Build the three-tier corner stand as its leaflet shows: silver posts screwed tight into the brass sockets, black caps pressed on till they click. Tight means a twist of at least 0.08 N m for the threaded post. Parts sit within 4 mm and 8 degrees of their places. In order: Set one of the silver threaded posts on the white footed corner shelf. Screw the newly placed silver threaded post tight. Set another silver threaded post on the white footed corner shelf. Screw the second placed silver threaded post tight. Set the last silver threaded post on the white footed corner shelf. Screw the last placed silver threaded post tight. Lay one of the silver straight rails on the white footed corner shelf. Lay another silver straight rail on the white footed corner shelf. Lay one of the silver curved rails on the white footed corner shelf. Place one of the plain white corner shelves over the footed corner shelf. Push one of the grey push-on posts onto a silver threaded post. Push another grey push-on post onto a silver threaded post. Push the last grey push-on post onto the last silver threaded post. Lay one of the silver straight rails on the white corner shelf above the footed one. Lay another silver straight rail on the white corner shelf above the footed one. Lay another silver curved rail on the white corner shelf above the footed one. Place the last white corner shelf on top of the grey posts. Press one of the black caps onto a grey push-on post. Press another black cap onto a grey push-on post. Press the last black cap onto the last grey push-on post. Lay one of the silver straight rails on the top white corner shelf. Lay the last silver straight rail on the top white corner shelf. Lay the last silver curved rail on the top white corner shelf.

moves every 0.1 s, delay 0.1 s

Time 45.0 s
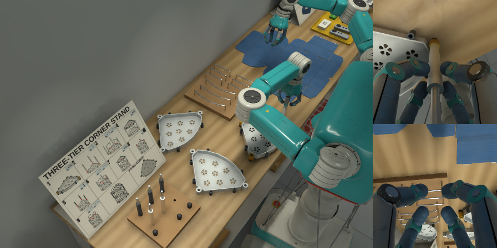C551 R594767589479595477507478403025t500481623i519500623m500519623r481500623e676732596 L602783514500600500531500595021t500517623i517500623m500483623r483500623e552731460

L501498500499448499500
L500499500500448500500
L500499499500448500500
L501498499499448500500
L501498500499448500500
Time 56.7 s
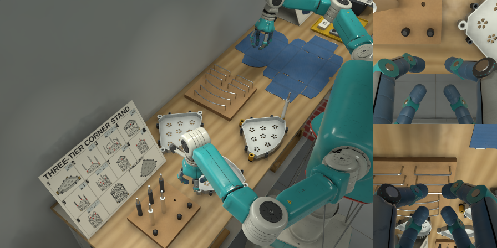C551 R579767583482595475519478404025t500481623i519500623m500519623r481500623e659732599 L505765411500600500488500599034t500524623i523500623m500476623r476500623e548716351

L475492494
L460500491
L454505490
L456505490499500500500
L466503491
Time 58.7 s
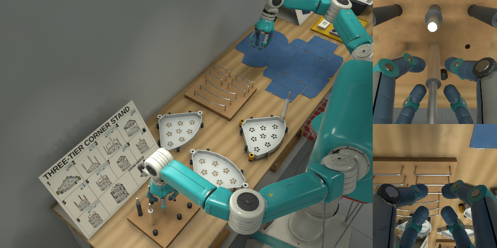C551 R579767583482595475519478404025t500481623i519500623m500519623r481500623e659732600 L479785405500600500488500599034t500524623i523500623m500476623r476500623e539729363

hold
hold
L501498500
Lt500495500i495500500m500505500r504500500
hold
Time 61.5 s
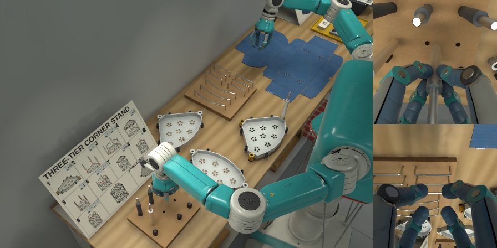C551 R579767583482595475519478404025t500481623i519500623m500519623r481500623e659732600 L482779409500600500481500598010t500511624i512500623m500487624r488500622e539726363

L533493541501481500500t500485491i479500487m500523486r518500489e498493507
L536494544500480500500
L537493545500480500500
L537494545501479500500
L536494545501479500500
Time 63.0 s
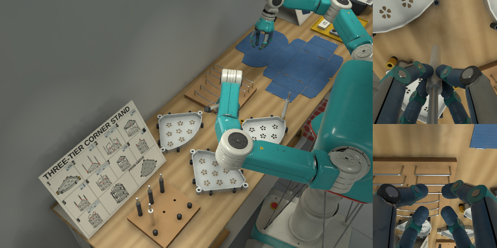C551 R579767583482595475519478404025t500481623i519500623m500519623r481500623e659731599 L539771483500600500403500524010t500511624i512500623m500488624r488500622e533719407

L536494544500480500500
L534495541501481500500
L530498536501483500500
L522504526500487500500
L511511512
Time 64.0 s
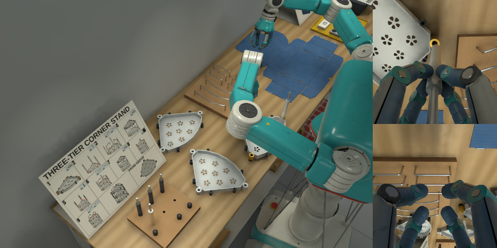C551 R579767583482595475519478404025t500481623i519500623m500519623r481500623e659732599 L558774507500600500401500486010t500511624i512500623m500487624r488500622e543719435

hold
L500499499
hold
L500498499m501522487
Lm501522487
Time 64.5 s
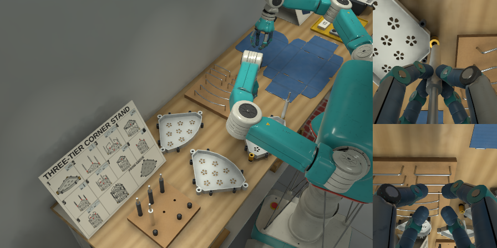C551 R579767583482595475519478404025t500481623i519500623m500519623r481500623e659732599 L557774507500600500401500486010t500511624i512500623m500487624r488500622e543719435

Lm501522487
L501500500499500500500m501522487
L502505501498500499500m501522487
L503511503m501522487
L503514502499500499500m501522487
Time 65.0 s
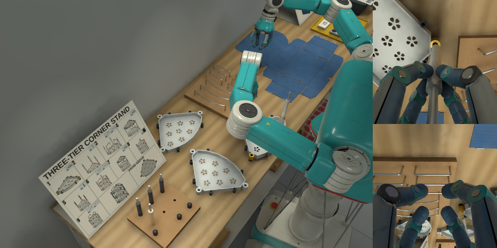C551 R579767583482595475519478404025t500481623i519500623m500519623r481500623e659731599 L558775507501600499401501486010t500511624i512500623m500487624r488500622e543720436

L502514500m501522487
L501511500m501522487
L501507500m501522487
L501503500m501522487
Lm501522487
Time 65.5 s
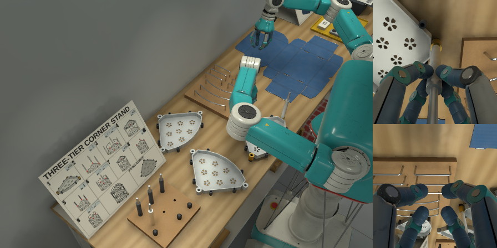C551 R579767583482595475519478404025t500481623i519500623m500519623r481500623e659732599 L558782508502600498401502486010t500511623i512500623m500487624r488500622e544724437

Lm501522487r517500490
Lm502522487
L501500499500504500500t500483490i477500485m501526484r520500488
L501500499500523500500t500481489i475500483m501528482r522500486
L501500499500543500500t500481488i474500482m501528481r523500485
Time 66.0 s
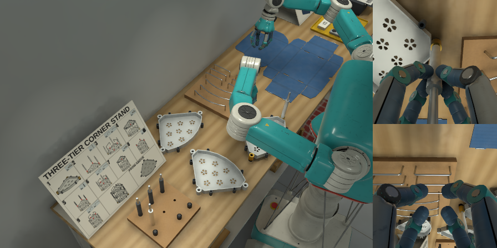C551 R579767583482595475519478404025t500481623i519500623m500519623r481500623e659732599 L558782508502600498400502493010t500511623i511500623m500488624r488500622e544724437

L501500499500552500500m501528481
L501500499500554501500m502528481
L501500499500554501500m502528481
L501500499500555500500m502528481
L501500499500554500500m502528481
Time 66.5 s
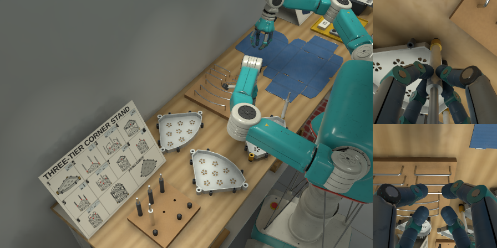C551 R579767583482595475519478404025t500481623i519500623m500519623r481500623e659732599 L558782508499600498438501578010t500511623i511500623m500488624r488500622e544725438

L501500498500554501500m502528481
L501500498500554501500m502528481
L501500498500555500500m502528481
L500500498500555500500m502528481
L500500498500554501500m502528481
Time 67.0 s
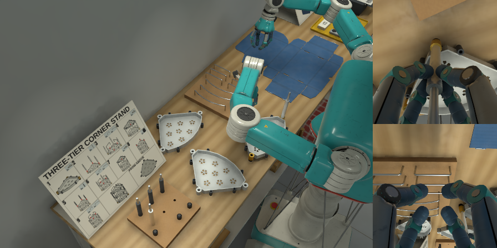C551 R579767583482595475519478404025t500481623i519500623m500519623r481500623e659732599 L558782508497600500533501594010t500511624i511500623m500488624r488500622e543726437

L500500498500554501500m502528481
L500500498500555500500m502528481
L500500498500554500500m502528481
L500500498500554501500m502528481
L500500498500554501500m502528481
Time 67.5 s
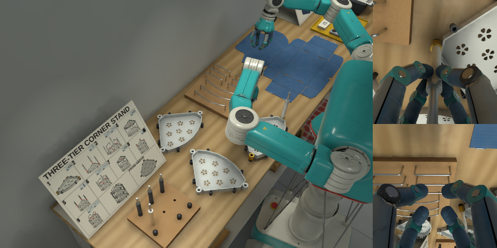C551 R579767583482595475519478404025t500481623i519500623m500519623r481500623e659732599 L558782508498600502598501522010t500511623i511500623m500488624r488500622e542727436

L500500499499554500500m502528481
L499500499499555500500m502528481
L499500499500555501500t501481488m502528481
L499500499501554501500t501481488m502528481
L500500499500554500500t501481488m502528481
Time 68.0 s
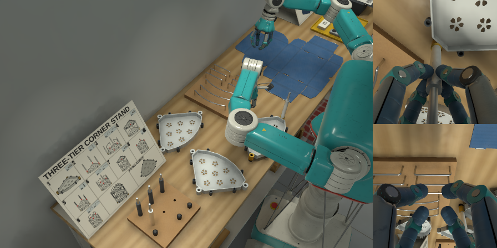C551 R579766583482595475519478404025t500481623i519500623m500519623r481500623e659732599 L558782508500600503570502428010t500511623i511500623m500488624r488500622e542728435

L500500499500554500500t501481488m502528481
L500500500500551500500t501481488m502528481
L500500499500532501500t501481488m502528481
Lt501481488m502528481
L500500500500502500500t501481488m502528481
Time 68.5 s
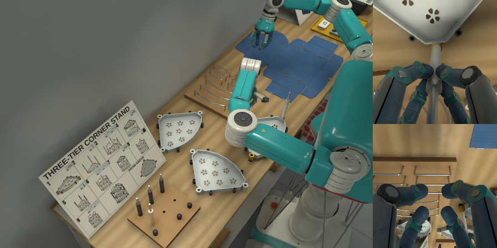C551 R579766583482595475519478404025t500481623i519500623m500519623r481500623e659732599 L558782508502600502499502400010t500511623i511500623m500488624r488500622e542729435

Lt501481488m502528481
Lt501481488m502528481
Lt501485492i480500488m502522487r517500490
L500500500499498501500t500495497i493500496m501508496r506500497
L500500500498496503500t500501500i501500500m500499500r499500500
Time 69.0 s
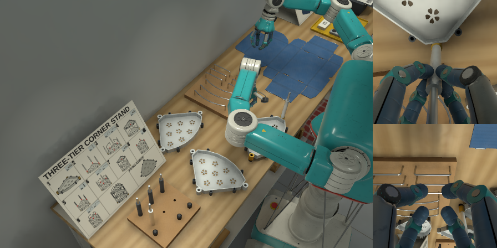C551 R579766583482595475519478404025t500481623i519500623m500519623r481500623e659732599 L558782508502600502499502400010t500511624i512500623m500488624r488500622e542729435

L500501500498492502500t500502500i502500500m500498500r498500500
L500501499499486501500t500503500i503500500m500497500r497500500
L500500499500471500500t500504500i503500500m500496500r496500500
L501498500500456500500t500504499i504500499m500496499r495500500
L501498500500449500500m500498499r498500500
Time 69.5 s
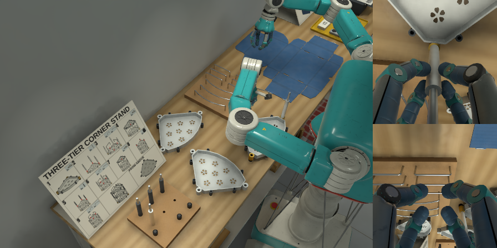C551 R579767583482595475519478404025t500481623i519500623m500519623r481500623e659732599 L558783508500600500533500406018t500515624i516500624m500484624r484500622e543729436

L501499499500447500500i501500500r500500501
L501499499500447500500
L501498500500447500500
L501498500500447500500
L501499499500448500500
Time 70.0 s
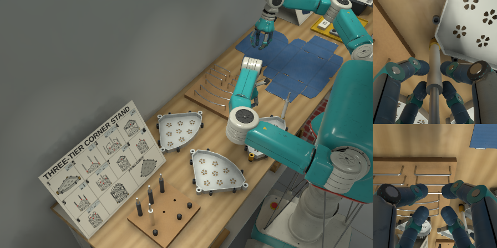C551 R579767583482595475519478404025t500481623i519500623m500519623r481500623e659731599 L558782508500600500597500477022t500517623i517500623m500482623r483500623e543728437

L500499499500448500500
L501498500501448500500r499500500
L501498500501447500500
L501499499500447499500
L500499499500447499500
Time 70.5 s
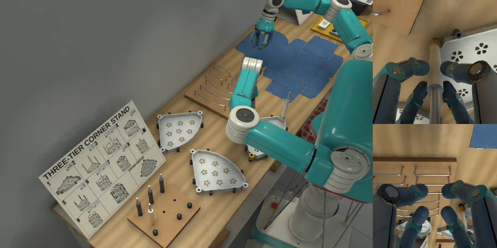C551 R579767583482595475519478404025t500481623i519500623m500519623r481500623e659731599 L558782508500600500573500569022t500517623i517500623m500482623r483500623e543727436

L500499500500447500500
L501498500500448500500
L501498499500448500500
L501499499500447500500
L501499500500447500500
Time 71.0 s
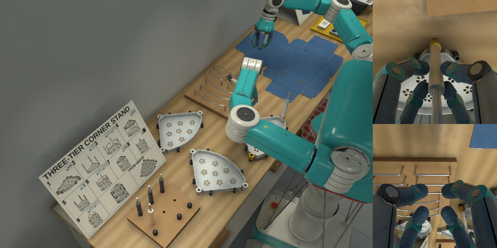C551 R579767583482595475519478404025t500481623i519500623m500519623r481500623e659732599 L558782508500600500483500598022t500517623i517500623m500482623r482500623e543726436

L501498500499447500500
L501498499500448499500
L501499499500448500500
L500499499500447500500
L501499500500447500500
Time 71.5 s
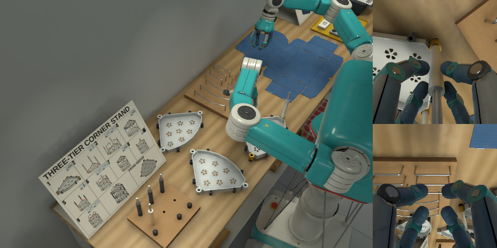C551 R579767583482595475519478404025t500481623i519500623m500519623r481500623e659732599 L558783508500600500412500548022t500517623i517500623m500482623r482500623e543724436

L501498500500447500500
L501498500500448500500
L500499499500451500500
L500499499500469499500
hold
